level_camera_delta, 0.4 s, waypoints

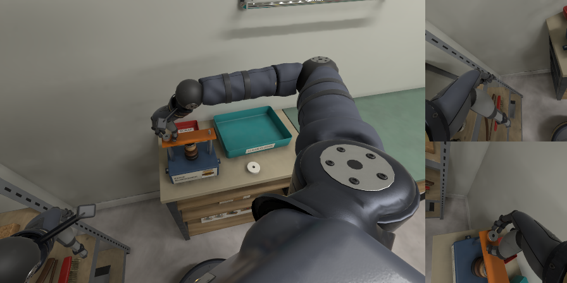R -157 469 418, 0 100 0, -88 0 47, 37, tips 16 20 125, 24 72 126, 6 72 125, -10 40 66, -22 39 60. L -341 486 112, -1 100 0, 68 0 -73, 96, tips 15 12 123, 21 -106 124, 4 -106 125, -13 -107 122, -28 -104 102. Base. Head -43 50. Camera 689, 0 77 64, 100 0 0

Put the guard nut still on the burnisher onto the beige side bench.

R496500497500500500498t498501499i500500500m500500500r500500500l500500500 L497501499500500500500 B500500500
